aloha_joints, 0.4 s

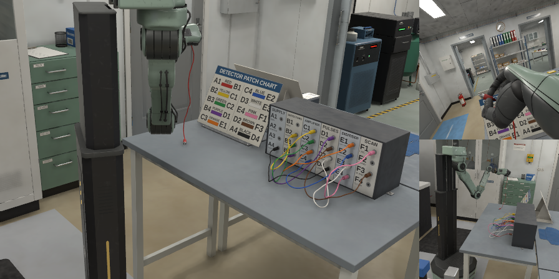R joints -77 29 125 -37 -82 73, 340 597 450, 23 84 -50, 95 -9 29, 0, tips 22 41 128, 25 67 131, 8 54 75, -14 52 68. Torso joints 708. Base. Camera -266 -1411 831, 32 87 -37, 95 -32 4
[-1.341, 0.502, 2.178, -0.646, -1.427, 1.270, 0.00, 0.022, 0.041, 0.128, 0.025, 0.067, 0.131, 0.008, 0.054, 0.075, -0.014, 0.052, 0.068, 0.708, 0.000, 0.000, 0.000]

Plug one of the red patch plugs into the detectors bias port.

[-1.234, 0.564, 2.259, -0.759, -1.584, 1.207, 0.00, 0.023, 0.049, 0.125, 0.026, 0.060, 0.127, 0.008, 0.054, 0.075, -0.014, 0.052, 0.068, 0.708, 0.000, 0.000, 0.000]
